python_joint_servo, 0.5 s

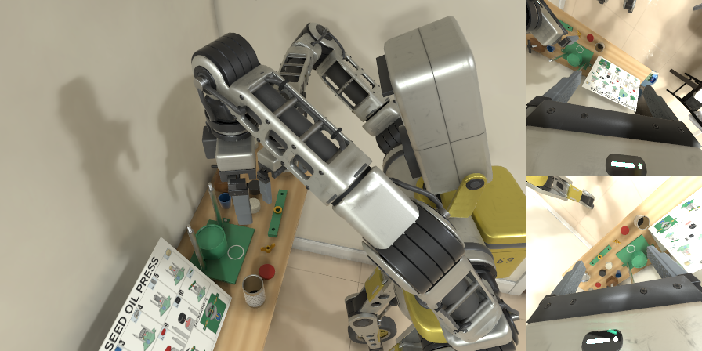R joints 130 39 -96 114 -54 95 -60, 330 -120 401, 0 0 -100, 71 70 0, 110. L joints 150 4 -119 49 149 -115 43, 400 59 602, 0 0 -100, 0 100 0, 110. Torso joints 466. Base. Camera 351 451 1049, 3 -68 -74, -100 3 -7
right.servo_j([2.263, 0.678, -1.681, 1.989, -0.947, 1.653, -1.044])
right.gripper.move(0.110)
left.servo_j([2.619, 0.063, -2.072, 0.852, 2.604, -2.009, 0.751])
left.gripper.move(0.110)
torso.move(0.466)
base.move(0.000, 0.000, 0.000)

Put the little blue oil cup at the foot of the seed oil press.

right.servo_j([2.266, 0.677, -1.679, 1.992, -0.945, 1.653, -1.039])
left.servo_j([2.625, 0.068, -2.070, 0.861, 2.605, -2.008, 0.754])
base.move(0.115, -0.014, -0.228)
